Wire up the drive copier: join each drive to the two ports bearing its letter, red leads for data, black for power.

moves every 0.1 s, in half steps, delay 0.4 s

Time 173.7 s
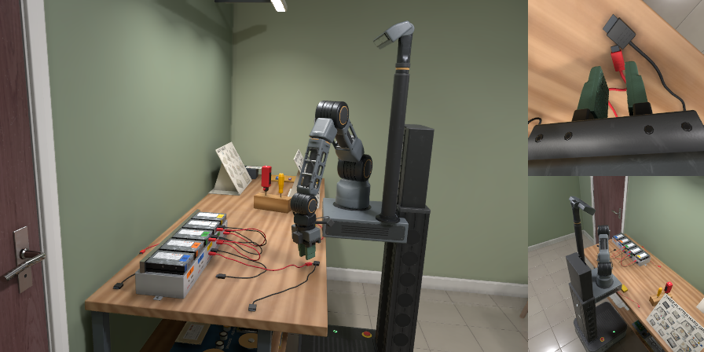C512 R544646584510599508561500421023e563522610

R500506500
R500502500
R500502500500500500477
hold
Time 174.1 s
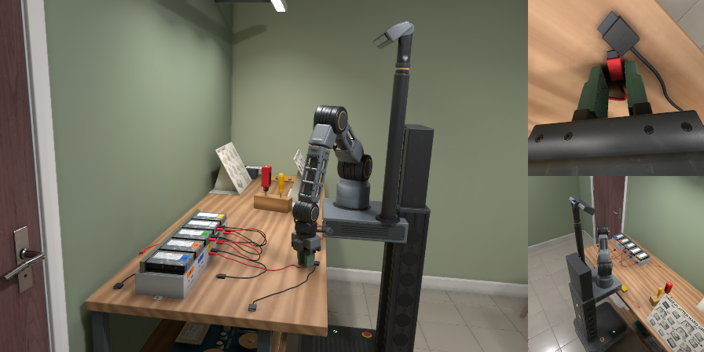C512 R544652583506600505564500424023e562525608

hold
hold
hold
hold
hold
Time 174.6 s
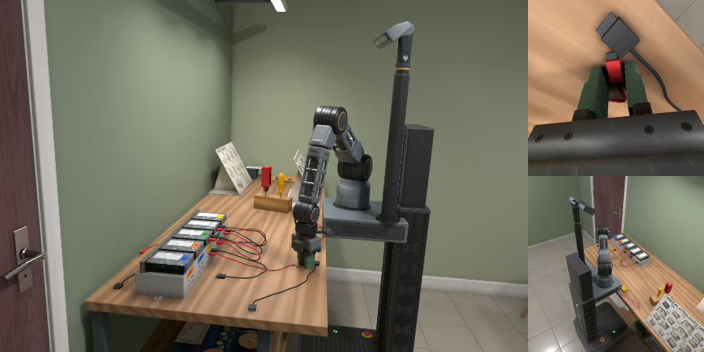C512 R544653583505600504564500424020e562525608

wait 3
R498490498
R496478496502502500500
R494458501500516500500
R493442511500532498500
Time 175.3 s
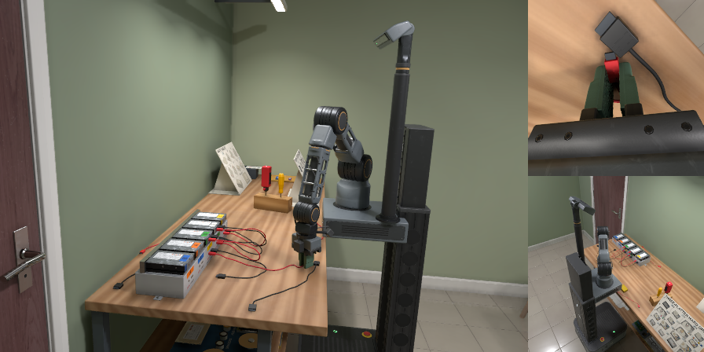C512 R544653583505600504565500424012e562525608

R491436529500550498500
R489440545500566498500
R488450551502574498500
R486458551502576498500
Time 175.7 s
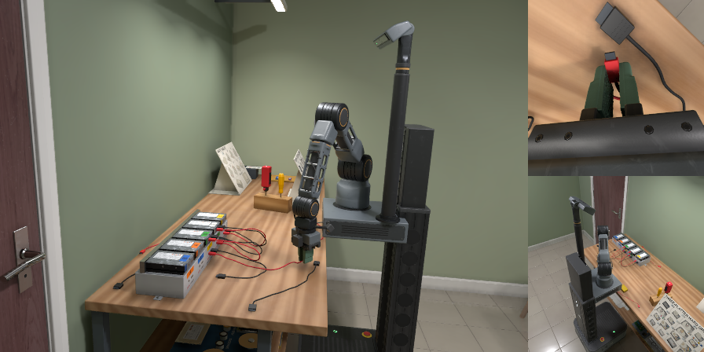C512 R542644584506600504555500416012e564520613

R484466549500574498500
R482470548500576498500
R481472546500576500500
R477476544500576500500
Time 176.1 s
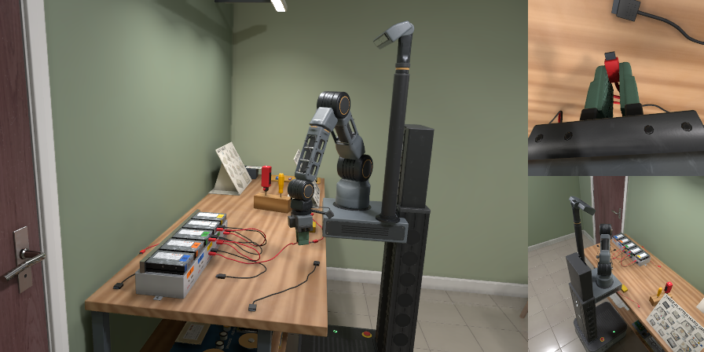C512 R540633594509600500504500400012e567511625

R475478543500576498500
R475480543500576498500
R473482541500578500500
R471484539500578500500
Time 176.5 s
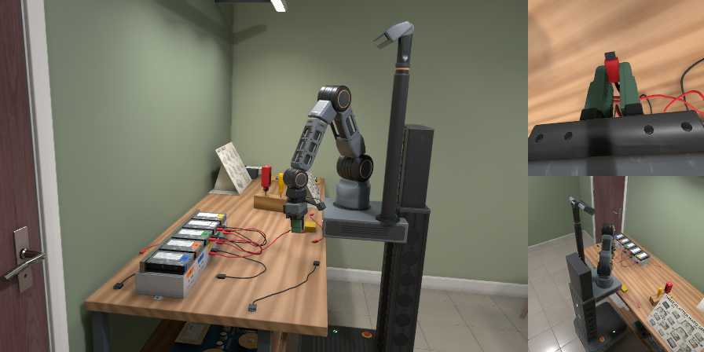C512 R535627604508600494448499415012e568506634

R471486539500576498500
R469486541500576500500
R467486541500576500500
R465488538500578500500
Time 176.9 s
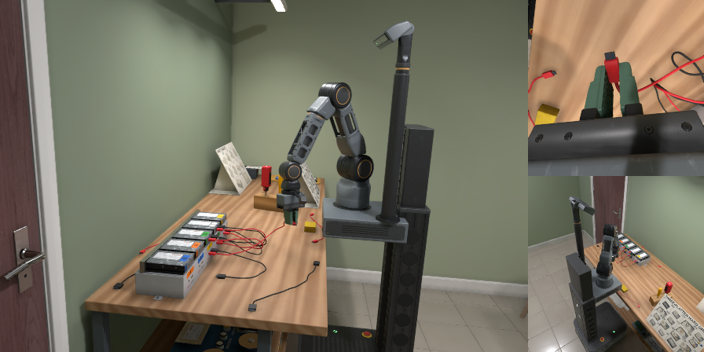C512 R529623613504599490409500458012e570503641

R462492536500578500500
R458496535500578502500
R452504531500576502500
R449510522500576502500
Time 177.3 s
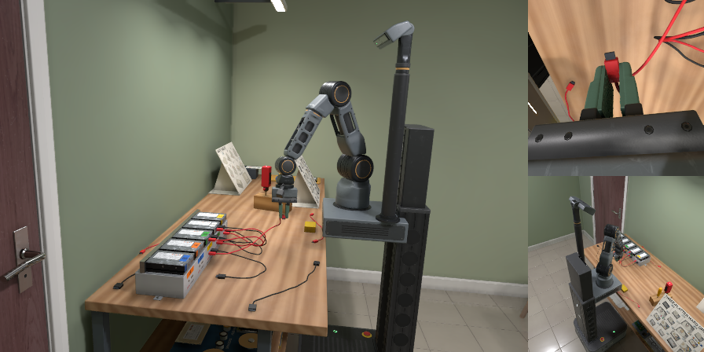C512 R522620622498599488401500516012e570502646

R445514520500576502500
R442514518500576502500
R440518517500578502500
R436522517500576502500
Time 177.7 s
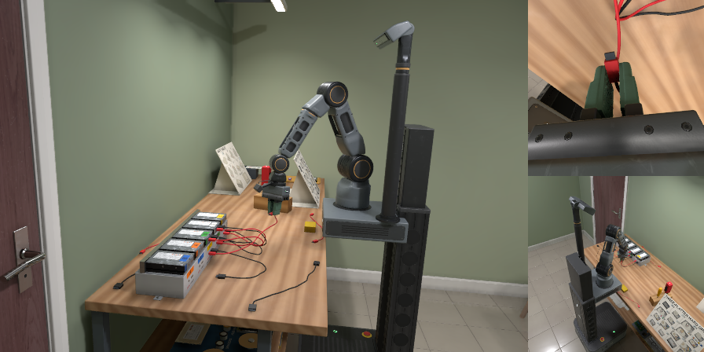C512 R512620628491599491427500568012e566504647

R430528516500574502500
R426532516500570502500
R426534512500550502500
R432528510500526502500
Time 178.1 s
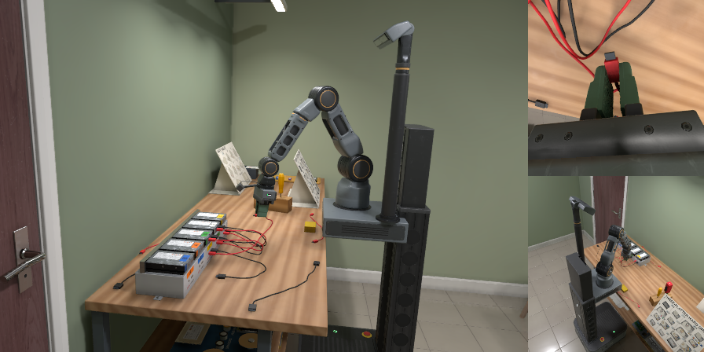C512 R498624632487599497476499597012e557509646

R449516508500510502500
R465506506
R482500502500500500500
R492500499
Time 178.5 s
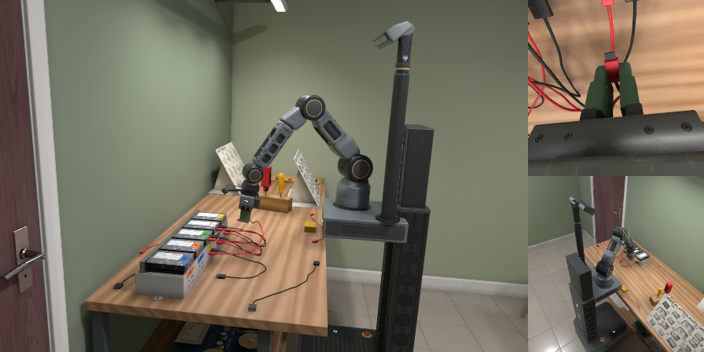C512 R482631635486599502513500599012e545518645

R498500500
hold
hold
hold
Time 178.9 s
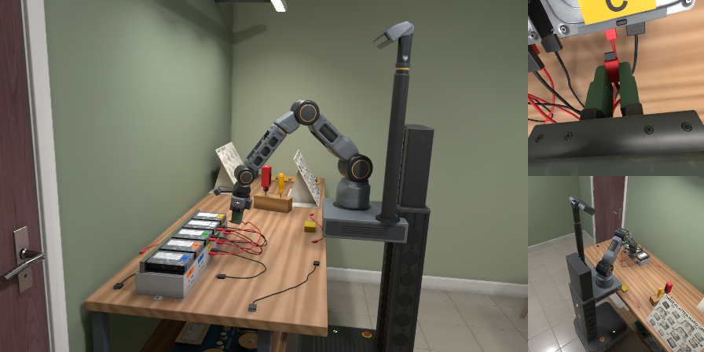C512 R477632636486599502515500599012e542521645

hold
hold
hold
hold
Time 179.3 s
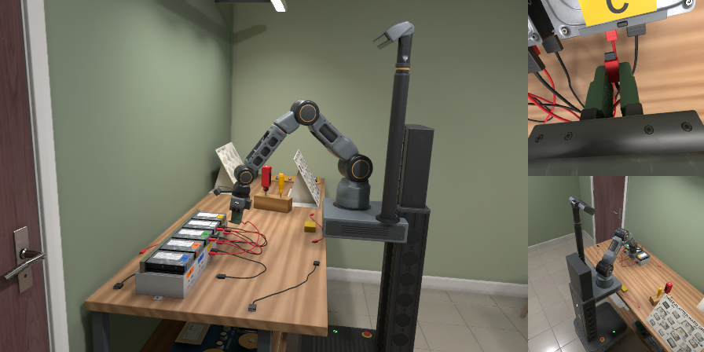C512 R477632636486599502514500599012e542521645

R496500502500498502500
R490502501
R484502502500498502500
R482500502
R484498502
R488500503
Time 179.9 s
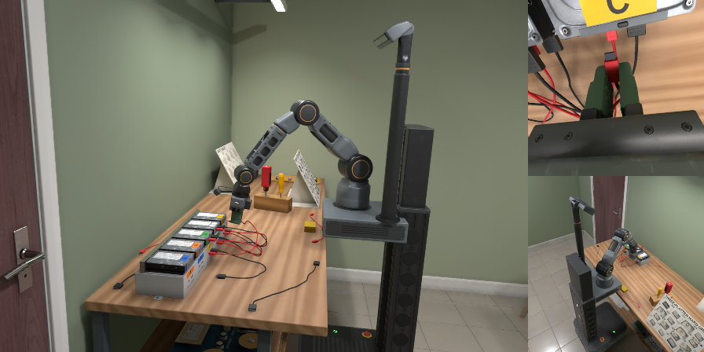C512 R477632636485599502513500599012e541522645

R490500503
R490500503
R488500503
R484500502
